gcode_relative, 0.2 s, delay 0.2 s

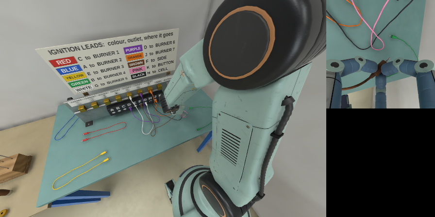R 400 -81 997, 35 -48 -80, -40 -85 34, 9, tips 0 -14 132, 8 5 129, -11 7 132. Base. Camera 40 181 1547, 57 -24 -78, -38 -92 0

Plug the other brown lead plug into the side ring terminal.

G91 G1 X22.1 Y5.3 Z4.4 A-4.4 B2.5 C10.5 S0.0
M100 (middle) 0.0 0.1 1.0
